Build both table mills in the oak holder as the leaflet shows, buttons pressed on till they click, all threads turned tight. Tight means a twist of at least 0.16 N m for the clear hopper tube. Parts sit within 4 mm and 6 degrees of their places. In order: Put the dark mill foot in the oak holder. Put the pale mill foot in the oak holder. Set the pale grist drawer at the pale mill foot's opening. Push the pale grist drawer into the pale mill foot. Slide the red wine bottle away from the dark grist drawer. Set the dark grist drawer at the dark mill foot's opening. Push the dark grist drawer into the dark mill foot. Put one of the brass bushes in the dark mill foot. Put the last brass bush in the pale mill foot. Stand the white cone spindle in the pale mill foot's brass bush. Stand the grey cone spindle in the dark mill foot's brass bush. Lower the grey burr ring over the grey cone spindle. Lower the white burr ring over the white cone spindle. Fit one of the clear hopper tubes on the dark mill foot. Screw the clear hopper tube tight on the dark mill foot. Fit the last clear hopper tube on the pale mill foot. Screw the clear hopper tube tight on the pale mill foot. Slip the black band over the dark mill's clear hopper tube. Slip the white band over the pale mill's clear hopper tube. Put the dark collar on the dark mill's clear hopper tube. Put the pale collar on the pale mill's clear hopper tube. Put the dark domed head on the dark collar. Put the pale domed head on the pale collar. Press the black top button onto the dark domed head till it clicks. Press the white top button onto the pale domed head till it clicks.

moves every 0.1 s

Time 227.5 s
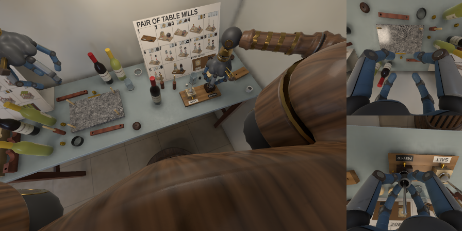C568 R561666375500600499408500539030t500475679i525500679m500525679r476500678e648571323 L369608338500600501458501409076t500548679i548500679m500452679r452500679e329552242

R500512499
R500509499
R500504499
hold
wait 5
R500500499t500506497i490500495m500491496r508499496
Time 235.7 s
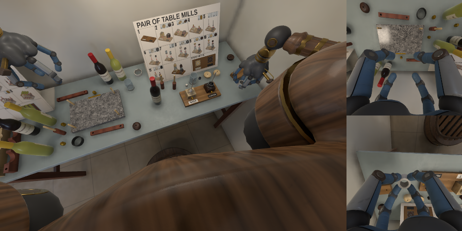C567 R600656367501600501408500539030t500475678i524500678m500525678r475500678e662562287 L369609338500600501458501409076t500548679i548500679m500452679r452500679e328552242

R452474488
R451475489
R450477490e490491535
R450478491e486489541
R449480494
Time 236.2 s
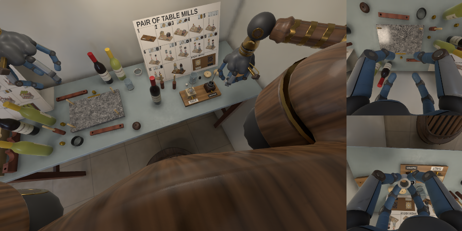C568 R573643362501600501408500539030t500475678i525500678m500525678r475500678e658556303 L369609338500600501458501409076t500548679i548500679m500452679r452500679e328552242

R447482496
R447485498
R447486500e467495554
R446488502e462494555
R447489503e461496551
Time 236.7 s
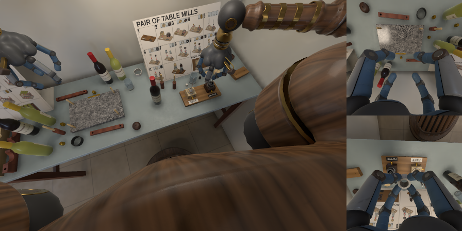C568 R547635361501600500408501539030t500475678i525500678m500525678r475500678e642553331 L369608338500600501458501409076t500548679i548500679m500452679r452500679e329552242

R456490503 L500498499500500500500
R467494502499499501500
R481503501
R493515500t500507497i488499494m500488495r511499495 L502499498
R500526499t500508496i487499493m500487494r512499494
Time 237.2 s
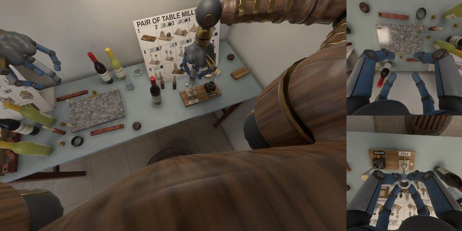C568 R528635363501600499408501539031t500475678i525500678m500525678r475500678e631554345 L369608338500600500458500409076t500548679i548500679m500452679r452500679e329552242

R501534499e498521503
R500537499t500510495i485499492m500486493r514499493e496521504 Le500500502
R500536499t500511494i483500491m500484491r516499492e496521503
R501532499t500512494i482500491m500483491r517499492
R501525499
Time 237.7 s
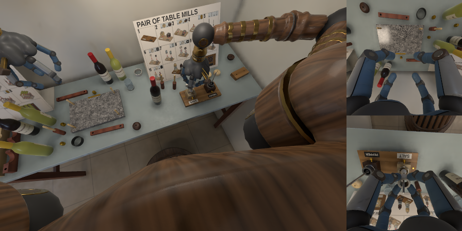C568 R528655363500600499408501538030t500475678i525499678m500525678r475500678e629566346 L369608338500600500458500409076t500548679i548500679m500452679r452500679e329552242

R501513498m500484492
R501503498
Rt500510495i485499492m500487493r514499493
Rt500508496i488499494m500489495r511499494
hold
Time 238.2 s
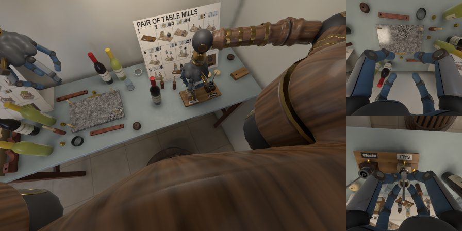C568 R528659363500600499408500539031t500475678i525499678m500525678r475500678e629569346 L369608338500600500458500409076t500548679i548500679m500452679r452500679e329552242

hold
hold
hold
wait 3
R500510500
R501521500
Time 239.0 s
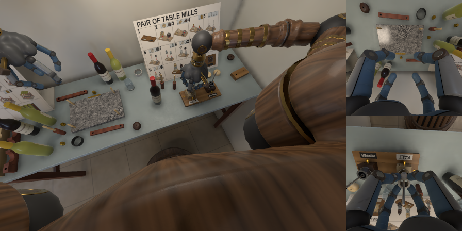C568 R528662363500600499408500538031t500475679i525499678m500525678r474499678e629570346 L369608338500600500458500409076t500548679i548500679m500452679r452500679e329552242

R501522500
R501517500t500510495i486499493m500487494r513499494
R501513499t500511495i484499492m500486493r515499493
R500509498t500512494i482499491m500484492r517499492
R500504499t500510495i485499493m500487494r514499494
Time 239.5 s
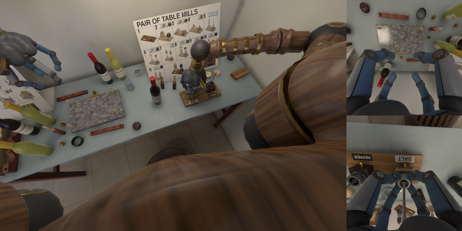C568 R528670363500600499408500538031t500475678i524499678m500525678r475499678e629576346 L369608338500600500458500409076t500548679i548500679m500452679r452500679e329552242

R500501499t500508496i488499494m500489495r511499495
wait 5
Rt500504498i494500497m500494497r506500497
R501501499t500499500i499500500m500499500r501500500
Ri501500500m500501500r499500500
R501498499t500498500i502500500m500502500r498500500e497495503
R501492499t500498500i502500500m500502500r498500500e498491503
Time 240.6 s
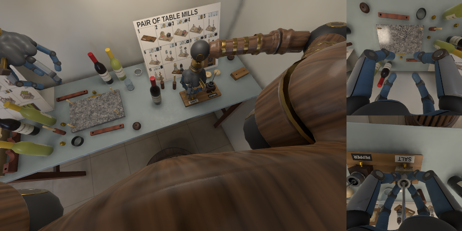C568 R528670363500600500408500539035t500473679i527499679m500527679r473499679e628575346 L369608338500600500458500409076t500548679i548500679m500452679r452500679e329552242

R500482499t500497500i503500500m500503500r497500500e499490502
R500468499t500492500i509500500m500508500r492500500e501484501
R501457499t500488500i513500500m500513500r487500500e501476501
R501451499e500472501
R500451499t500494500i507501500e500472502
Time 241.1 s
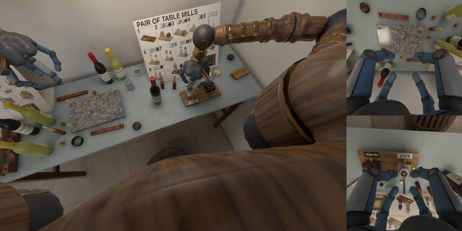C568 R528654363500600500408500539054t500462679i536499679m500536678r463499679e630564346 L369608338500600500458500409076t500548679i548500679m500452679r452500679e329552242

R500460500e499476501 Le500500502
R498472500r499501500
R490484504m500501500
R479493510499498500500
R467498517
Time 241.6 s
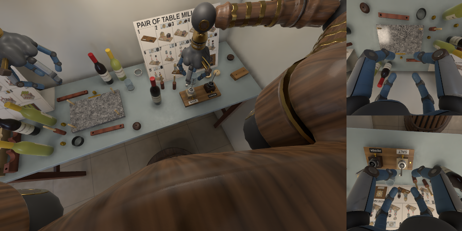C567 R523639366500600499407500537063t500459679i541500679m500541679r459500679e626557350 L369609338500600500458500409076t500548679i548500679m500452679r452500679e329552242

R458500520500498500500
R453501521500498500500e451503533
R451502520500498500500e450503530
R451504519e451505526 Le501505504
R451505517501498501500e451507523
